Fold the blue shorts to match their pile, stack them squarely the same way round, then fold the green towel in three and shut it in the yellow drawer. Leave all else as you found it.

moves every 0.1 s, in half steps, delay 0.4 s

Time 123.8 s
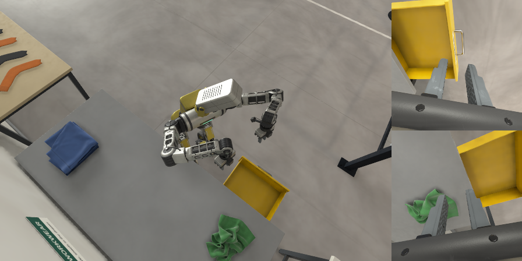C565 R555780325512597480578503562028e481755335 L622795368514597478586500551028e651772435

B520499440
B517499448
L500500502 B513499458
B509500469
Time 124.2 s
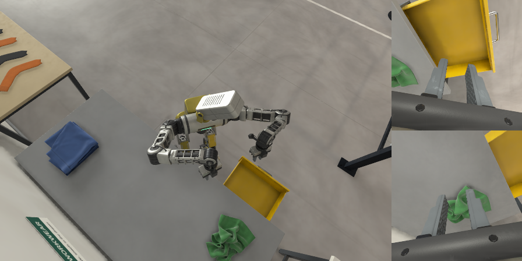C565 R534780312508597477590503544028e465755338 L609795339508597476595500531028e652772397

R502500500 B506500481
R504500500 L502500502 B503500492
hold
B500500499
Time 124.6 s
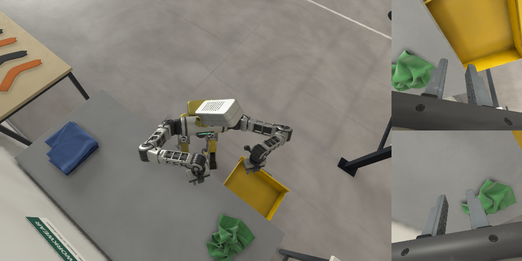C565 R520780306505597477595503531028e455755341 L599795323505597475598499518028e649772375

B501500496
L500500500 B502500494
B503500493
B503500492
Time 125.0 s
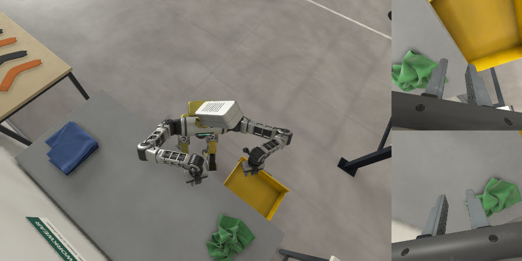C565 R519780306504597476595503530028e455755342 L598795322505597475599500517028e649772373

B503500491
B503500489
B504500488
B504500487
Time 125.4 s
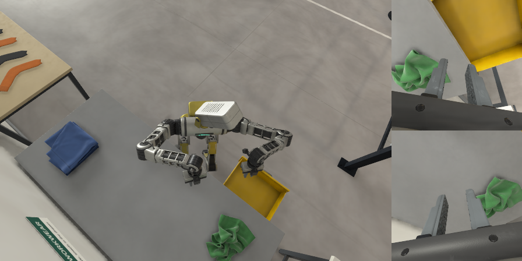C565 R517780305504597476596503528028e453755342 L596795319504597475599500515028e648772370

B505500486
B505500485
B505500485
B505500484
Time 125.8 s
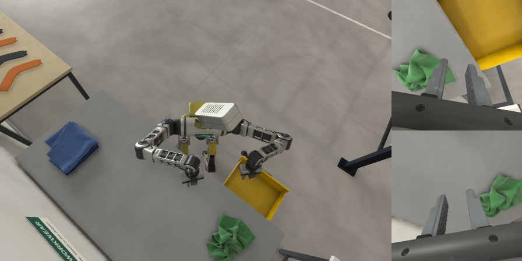C565 R513780304503597476597503524028e451755343 L592795315503597474599500511028e647772364

B505500483
B506500483
B506500483
B506500482
